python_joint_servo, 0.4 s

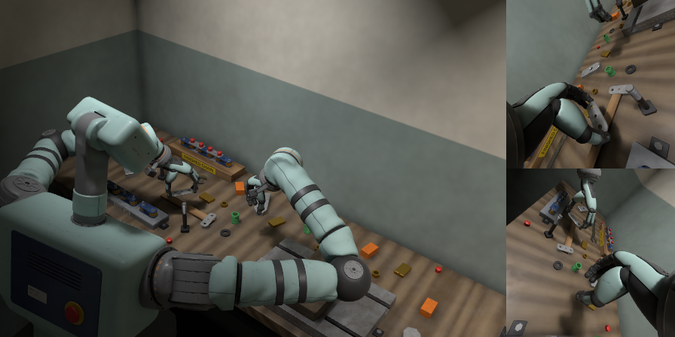R joints 66 77 -25 123 121 -88 33, 472 -185 126, 0 0 -100, 58 81 0, 26, tips 13 20 104, 17 59 105, 4 58 105. L joints 83 53 -48 124 95 -97 75, 480 48 83, 0 0 -100, -77 64 0, 57, tips 13 -4 104, 18 -74 105, 3 -73 105. Torso joints 147. Base. Camera -497 -643 942, 75 37 -55, 46 -89 4
right.servo_j([1.153, 1.335, -0.437, 2.144, 2.108, -1.541, 0.572])
right.gripper.move(0.026)
right.move_thumb(0.013, 0.020, 0.104)
right.move_index(0.017, 0.059, 0.105)
right.move_middle(0.004, 0.058, 0.105)
left.servo_j([1.450, 0.930, -0.843, 2.169, 1.653, -1.686, 1.308])
left.gripper.move(0.057)
left.move_thumb(0.013, -0.004, 0.104)
left.move_index(0.018, -0.074, 0.105)
left.move_middle(0.003, -0.073, 0.105)
torso.move(0.147)
base.move(0.000, 0.000, 0.000)

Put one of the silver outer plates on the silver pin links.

right.servo_j([1.152, 1.335, -0.439, 2.143, 2.107, -1.541, 0.572])
right.move_thumb(0.012, 0.020, 0.104)
left.servo_j([1.250, 1.079, -0.618, 2.153, 2.007, -1.541, 0.511])
left.gripper.move(0.042)
left.move_thumb(0.013, -0.013, 0.104)
left.move_index(0.018, -0.068, 0.105)
left.move_middle(0.003, -0.071, 0.104)
